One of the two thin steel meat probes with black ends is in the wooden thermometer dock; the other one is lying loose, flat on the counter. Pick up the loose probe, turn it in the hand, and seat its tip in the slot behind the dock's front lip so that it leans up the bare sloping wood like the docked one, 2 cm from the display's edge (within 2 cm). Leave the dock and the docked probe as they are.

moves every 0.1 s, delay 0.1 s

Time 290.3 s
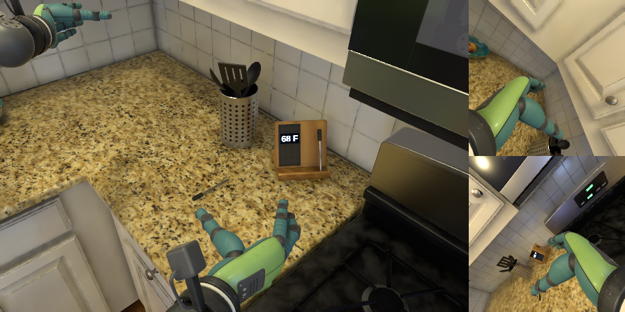C540 R507598334484519597599507515096t515488623i521606624m504606625r487607622l472604602e469646224 L430561437568513572573490432096t515512623i521394624m504394625r487393622l472396602e345529418

hold
Lm500502500
Li498500500m500519499r500511501l500502501
Li496500500m500544485r500542494l502524507
Li495500500m501556462r502564467l506554496
Lm502543456r503553448l507562468
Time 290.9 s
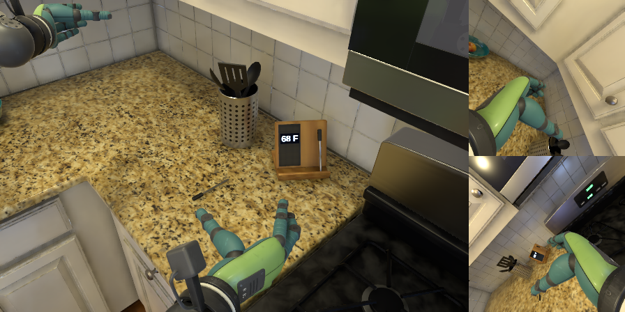C540 R507598334484519597599507515096t515488623i521606624m504606625r487607622l472604602e469646224 L430561437569513572573490432087t515512623i518395624m504426618r487421621l473409608e345529418

Li498500500m502519468r502525453l504539454
Lr501504475l502513465
Lm501501493l501500485
Li500501500m500500495r500500497l501500493
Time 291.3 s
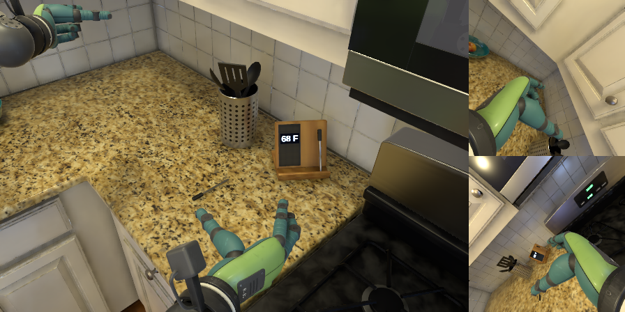C540 R507598334484519597599507515096t515488623i521606624m504606625r487607622l472604602e469646224 L430561437569513572573490432072t515512623i516395624m506456579r490460568l478461565e345529418

L498501503499499500500t500494501i500506501
L495501507498498499500t500489501i500511501
L494501508498498499500t500488501i499514499
Lt500489499i499514492
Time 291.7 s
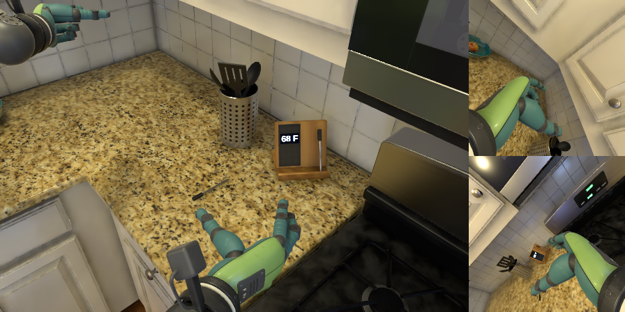C540 R507598334484519597599507515096t515488623i521606624m504606625r487607622l472604602e469646224 L428561439567513573574488434060t515504624i516404625m506456574r490460566l479461559e344530419

Lt500490494i500514485
Lt500488487i501512485
Lt500489484i501510490
Lt501490487i502510496
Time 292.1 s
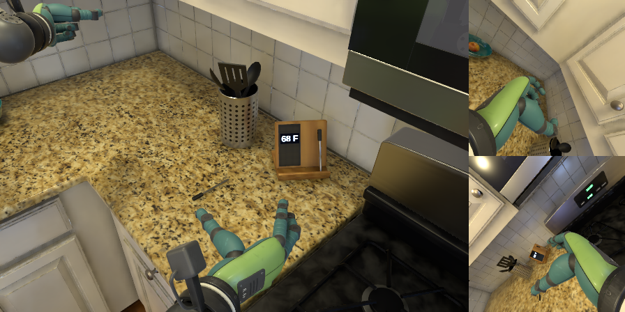C540 R507598334484519597599507515096t515488623i521606624m504606625r487607622l472604602e469646224 L428561439567514573574487434035t516489616i516422610m506456574r490460566l479461559e343530420

Lt501489493i501509499
L499501502499499499500t501490498i501505500
L496502506498498499500t501489499i500505500
L493504510495497498500t500500499i501503499r500499499
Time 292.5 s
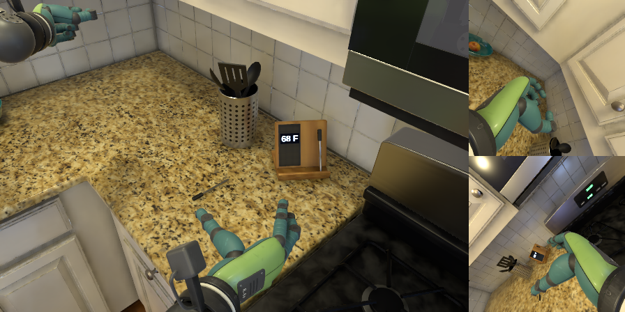C540 R507598334484519597599507515096t515488623i521606624m504606625r487607622l472604602e469646224 L427562440566514574575486435018t517477607i517431608m506456574r490460566l479461559e343531420

L489506514493496496500t499506500i500501500r500499500e487509506
L486510518491495495500t500502500i500502500e484512507
L484513521488493495500t501498500e482516510
L482518524485493494500t501496500e480521512
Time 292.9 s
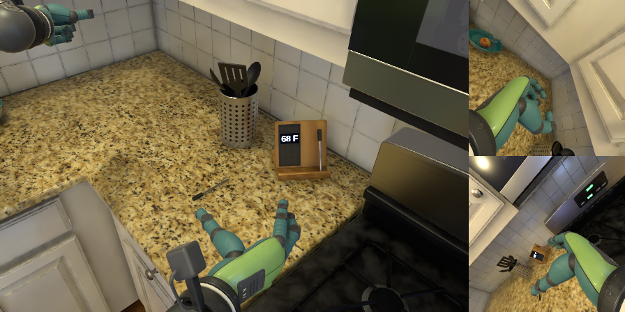C540 R507598334484519597599507515096t515488623i521606624m504606625r487607622l472604602e469646224 L422565447562519576578474443018t517478606i517434608m506456574r490460566l479461559e338535423

L481523524484493493500t500495500e478525514
L481528525482492492500t500497500i501504499e479530516
L484533523479493491500t501491497i502509496m500500497r500500497l500499498e480534517
L487540520476493490500t500498500i500499500m500501500r500501500l500500501e481539518
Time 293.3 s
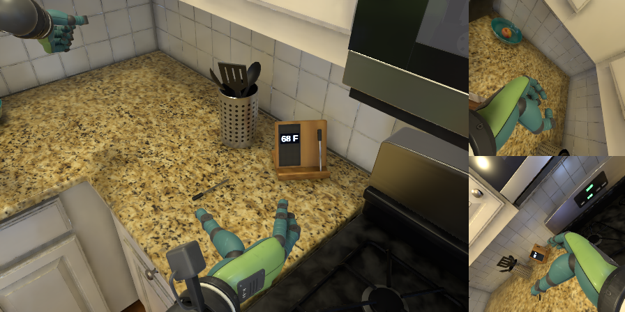C540 R507598334484519597599507515096t515488623i521606624m504606625r487607622l472604602e469646224 L413579459557534575578449464009t517471606i518438607m506456574r490459566l479461559e326550431

L492545516475494490500m500500501l500500501e486543520
L500549510474496490500r500500502
L507552503472498490500
L516554496471500490500e504552521
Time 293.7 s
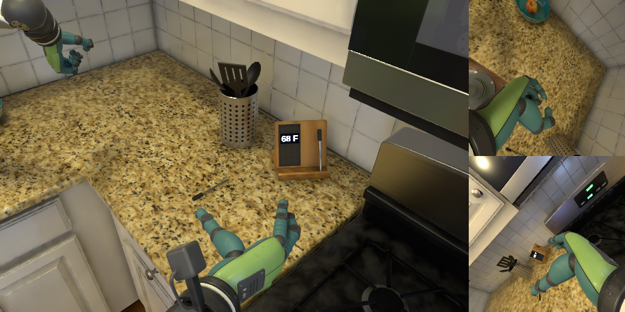C540 R507598334484519597599507515096t515488623i521606624m504606625r487607622l472604602e469646224 L412598463559550564571431489010t517471606i518435608m506456575r490460566l479461560e322565437

L525553488471501491500e513553522
L533552479471503493500e521551521
L538546472474506495500e528547518
L541542467477509497500e535543517
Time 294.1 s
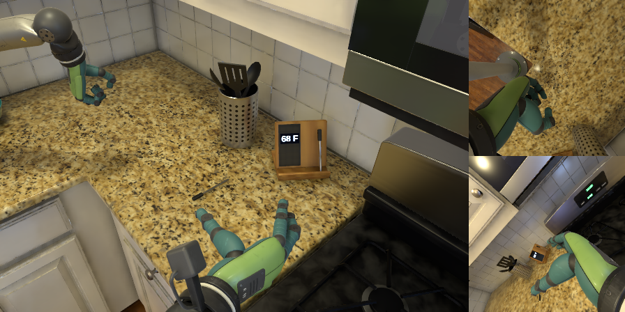C540 R507598334484519597599507515096t515488623i521606624m504606625r487607622l472604602e469646224 L424621456568564536562424519011t517471606i518435608m506456575r490460566l479461560e327587447

L543539463481512500500e542537514
L541535463487514503500e546529511
L539534461492517505500e551523509
L534533463497519507500e552517505
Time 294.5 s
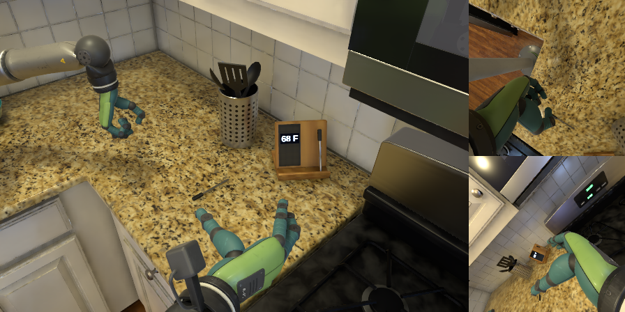C540 R507598334484519597599507515096t515488623i521606624m504606625r487607622l472604602e469646224 L443638438570571506568431526011t517471606i518435608m506456575r490460566l479461560e345604453

L530530466502520508500e552510502
L527528467506521509500e554504499
L524524471509521509500e552499496
L521520474511521509500e551494494
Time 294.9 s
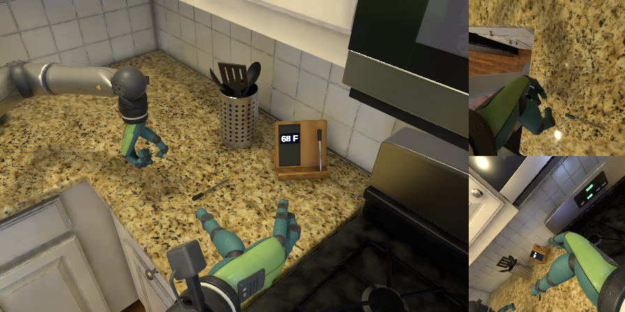C540 R507598334484519597599507515096t515488623i521606624m504606625r487607622l472604602e469646224 L456652423559580489580440500011t517471606i518435608m506456575r490460566l479461560e368609454

L518517477513520509500e549490491
L516513481514519509500e546486489
L515510485515518509500e543483487
L513507491515516508500e538482486
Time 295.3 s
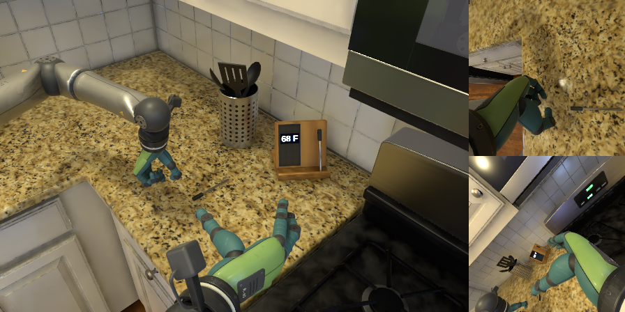C540 R507598334484519597599507515096t515488623i521606624m504606625r487607622l472604602e469646224 L463659413544589490582456464011t517471606i518435608m506456575r490460566l479461560e390605451

L511504494515515507500e533481485
L510501498515513506500e529480485
L510499500515512505500e526480485
L509497502514510505500e523482485
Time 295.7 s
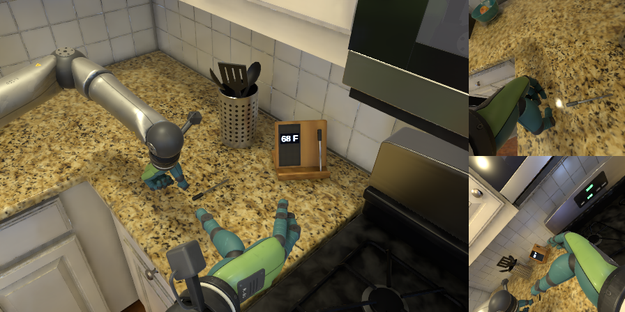C540 R507598334484519597599507515096t515488623i521606624m504606625r487607622l472604602e469646224 L468661412533594503575476438011t517471606i518435608m506456575r490460566l479461560e405596445

L507496504513508505500e519484487
L506496504511507504500e515485488
L506495504509506503500e512487490
L504496504508504502500e509490492
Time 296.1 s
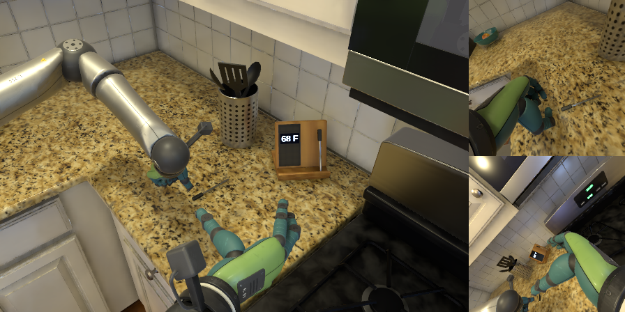C540 R507598334484519597599507515096t515488623i521606624m504606625r487607622l472604602e469646224 L471659414528595516567493426011t517471606i518435608m506456575r490460566l479461560e414589439

L503497503506503501500e507493494
L502498502503502501500
hold
hold
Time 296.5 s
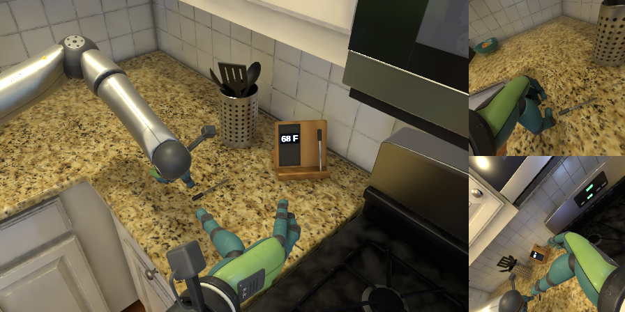C540 R507598334484519597599507515096t515488623i521606624m504606625r487607622l472604602e469646224 L472658415527594522564500424011t517471606i518435608m506456575r490460566l479461560e417585436

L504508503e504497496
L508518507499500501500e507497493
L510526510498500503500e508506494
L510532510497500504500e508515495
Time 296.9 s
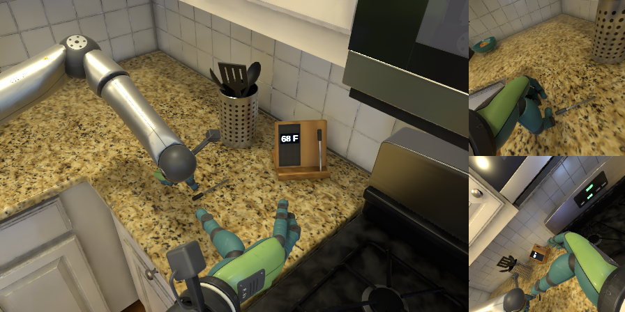C540 R507598334484519597599507515096t515488623i521606624m504606625r487607622l472604602e469646224 L475665418524595521564500424011t517471606i518435608m506456575r490460566l479461560e420586434

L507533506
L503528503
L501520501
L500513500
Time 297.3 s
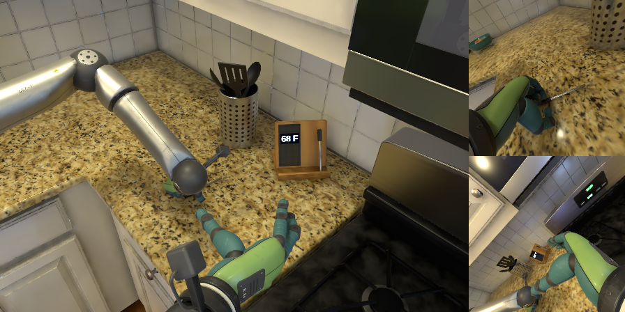C540 R507598334484519597599507515096t515488623i521606624m504606625r487607622l472604602e469646224 L477676419522596519565500424011t517471606i518435608m506456575r490460566l479461560e422592433

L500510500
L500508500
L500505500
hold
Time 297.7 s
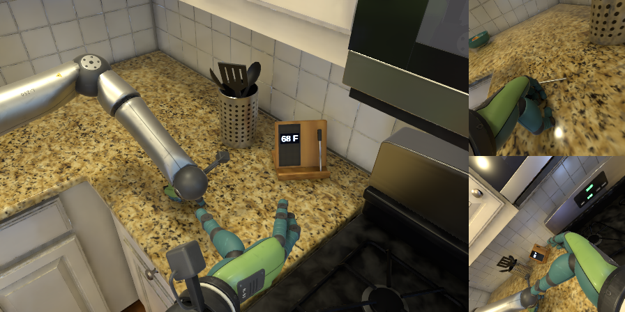C540 R507598334484519597599507515096t515488623i521606624m504606625r487607622l472604602e469646224 L477680419523595519565500424010t517470605i518435607m506456575r490460566l479461560e423594432

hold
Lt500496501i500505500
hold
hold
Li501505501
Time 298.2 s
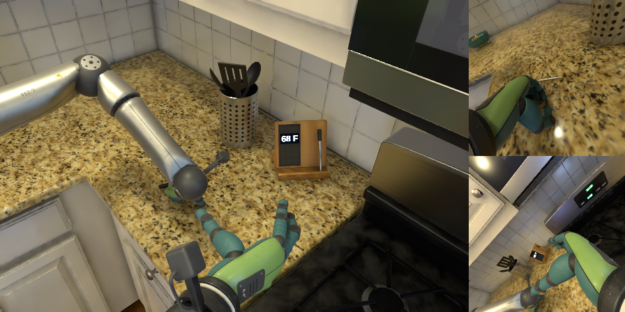C540 R507598334484519597599507515096t515488623i521606624m504606625r487607622l472604602e469646224 L477680419523595519565500424006t518468606i518438607m506456575r490460566l479461560e423594432

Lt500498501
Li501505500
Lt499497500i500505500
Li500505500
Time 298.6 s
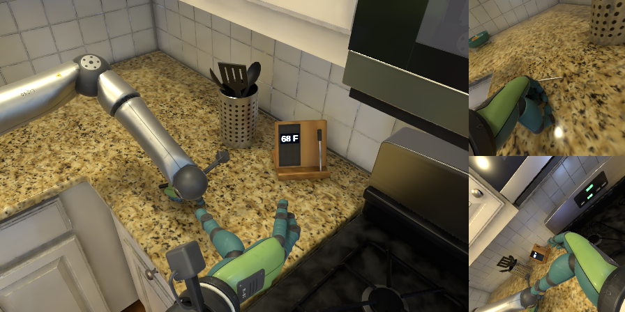C540 R507598334484519597599507515096t515488623i521606624m504606625r487607622l472604602e469646224 L477680419523595519565500424002t518467606i519443608m506456575r490460566l479461560e423594432

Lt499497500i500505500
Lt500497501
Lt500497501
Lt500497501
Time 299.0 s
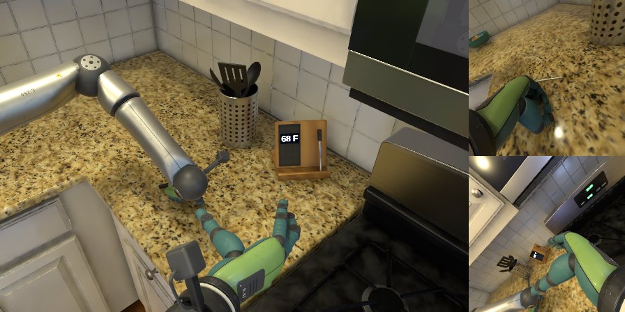C540 R507598334484519597599507515096t515488623i521606624m504606625r487607622l472604602e469646224 L477680419523595519565500424000t518464606i519448608m506456575r490460566l479461560e423594432

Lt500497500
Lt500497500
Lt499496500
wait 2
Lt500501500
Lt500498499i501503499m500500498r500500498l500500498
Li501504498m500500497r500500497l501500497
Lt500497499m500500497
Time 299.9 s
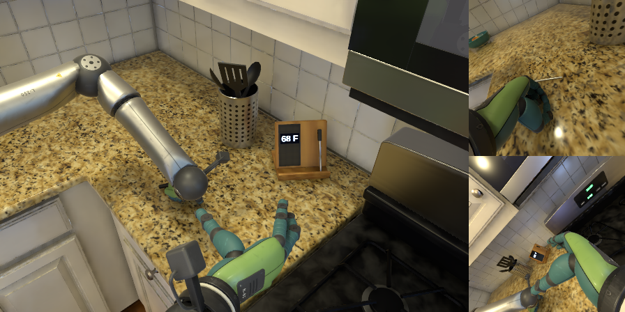C540 R507598334484519597599507515096t515488623i521606624m504606625r487607622l472604602e469646224 L477680419523595519565500424000t518460605i520449607m506456574r490460566l478461559e423594432

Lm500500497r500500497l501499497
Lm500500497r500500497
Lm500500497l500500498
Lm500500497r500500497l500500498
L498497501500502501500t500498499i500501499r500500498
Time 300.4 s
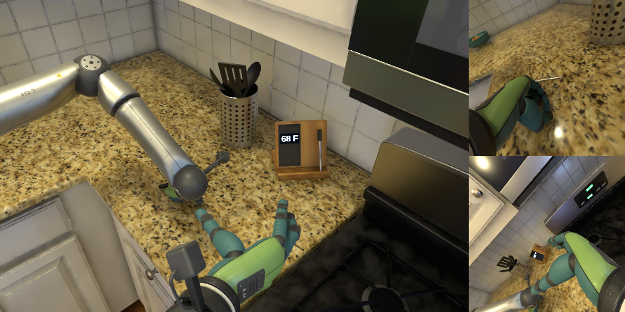C540 R507598334484519597599507515096t515488623i521606624m504606625r487607622l472604602e469646224 L477680419523595519565500424000t518460605i520449607m506456569r490460561l479460555e423594432

L496486501500505501500t500504501i499495500m500500502r500500501l500500501
L490475504500509500500t499509502i498489500m500499504l500501504
L479469507499512500500t500510501i498487501r500499505
L469471511499513500500t500508501m500500502l500500504
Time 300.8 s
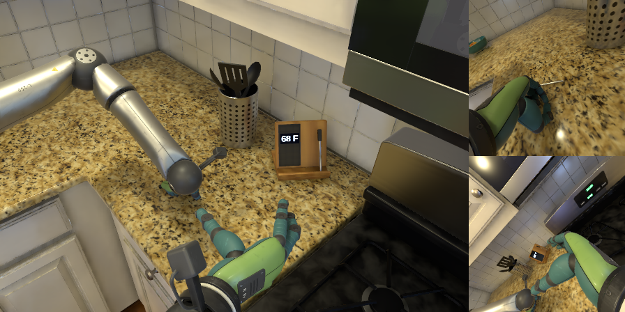C540 R507598334484519597599507515096t515488623i521606624m504606625r487607622l472604602e469646224 L475674420524596517558500419000t518463606i519444607m506456570r490460561l479461556e419590435

L461477513500513500500t500504500m500500502
L458486513500512500500r500500502
L459492513500511500500m500500502
L465496511500509501500
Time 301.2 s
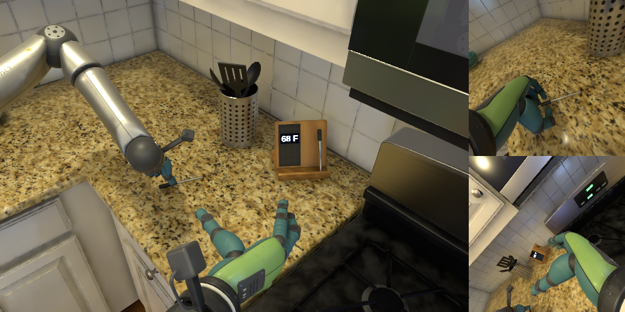C540 R507598334484519597599507515096t515488623i521606624m504606625r487607622l472604602e469646224 L459664425527595512541500409011t518471607i517435608m506456573r490459565l478461559e400583446

L476498508500506501500
L487500504500503500500
L494500502500502500500
L498500501
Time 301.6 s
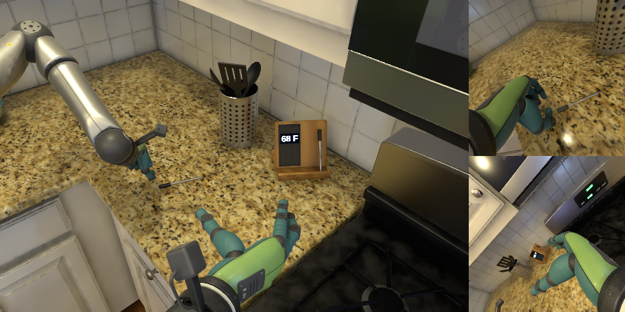C540 R507598334484519597599507515096t515488623i521606624m504606625r487607622l472604602e469646224 L448663429528596509532500405011t518471607i517435608m506456574r490459566l478461560e386583451

hold
hold
L508509503500499500500
L515519506500498500500
